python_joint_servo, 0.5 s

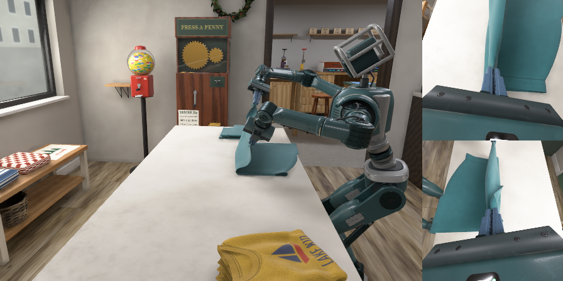R joints 111 24 -99 68 -36 70 -87, 532 4 1040, -8 69 -72, 81 46 35, 3. L joints 86 96 -78 104 -55 66 -81, 423 395 938, 42 -56 -71, -91 -21 -36, 3. Torso joints 267. Base. Camera 55 1608 1296, 40 -87 -27, -91 -42 0
right.servo_j([1.940, 0.411, -1.719, 1.192, -0.634, 1.230, -1.514])
right.gripper.move(0.003)
left.servo_j([1.495, 1.669, -1.359, 1.823, -0.963, 1.157, -1.408])
left.gripper.move(0.003)
torso.move(0.267)
base.move(0.000, 0.000, 0.000)

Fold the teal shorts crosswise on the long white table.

right.servo_j([1.928, 0.386, -1.706, 1.162, -0.640, 1.239, -1.530])
right.gripper.move(0.001)
left.servo_j([1.492, 1.684, -1.360, 1.820, -0.959, 1.156, -1.415])
left.gripper.move(0.001)
base.move(-0.003, -0.001, -0.015)
